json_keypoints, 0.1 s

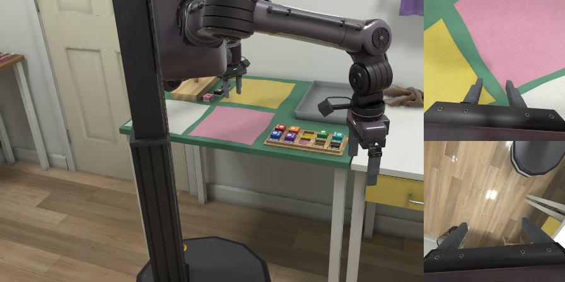R 385 -479 265, 0 0 -100, 0 100 0, 110. L 189 416 69, 0 0 -100, -88 -47 0, 46. Base. Camera 32 -1375 862, 3 87 -49, 99 -7 -7
{"right": {"points": [385.6, -479.3, 384.8, 385.3, -544.0, 264.6, 385.4, -414.0, 264.9]}, "left": {"points": [189.6, 415.5, 188.7, 159.9, 400.2, 68.8, 218.5, 431.2, 68.7]}, "base": [0.0, 0.0, 0.000]}

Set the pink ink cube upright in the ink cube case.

{"right": {"points": [385.6, -478.5, 385.0, 385.4, -543.4, 265.0, 385.5, -413.4, 265.1]}, "left": {"points": [159.8, 448.9, 188.8, 132.4, 429.7, 68.9, 186.2, 468.5, 68.7]}, "base": [-0.1, 0.0, 0.000]}
